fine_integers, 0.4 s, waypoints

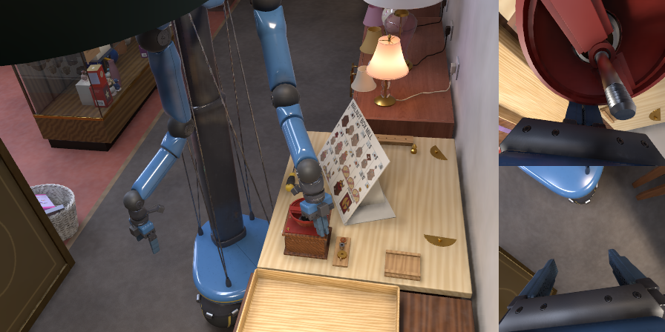R 132 -449 726, 0 0 -100, 98 22 0, 94. L 647 1 924, 27 1 -96, 3 100 2, 8. Base. Camera 1556 -715 2111, -70 37 -61, 53 84 -10
13157,-44895,72608,19595,24522,-34,9400,64662,65,92436,412,28699,168,777,0,0,0

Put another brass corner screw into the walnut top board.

13169,-44896,72606,19596,24523,-36,9400,64654,49,92412,410,28712,153,2053,1,1,1
